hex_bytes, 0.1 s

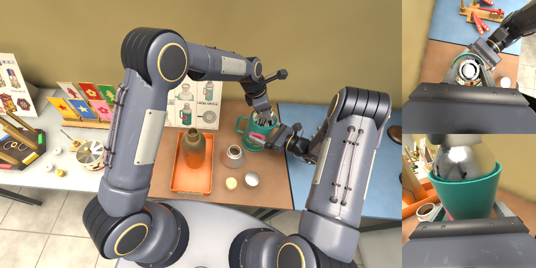R 248 693 454, -73 27 63, 65 0 76, 103. L 246 570 456, 52 86 1, 1 0 -100, 51. Base. Head 13 58. Camera 798, 0 85 53, 100 0 0

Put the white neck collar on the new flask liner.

8008008008008008002688008008008008008006BB800800800800800
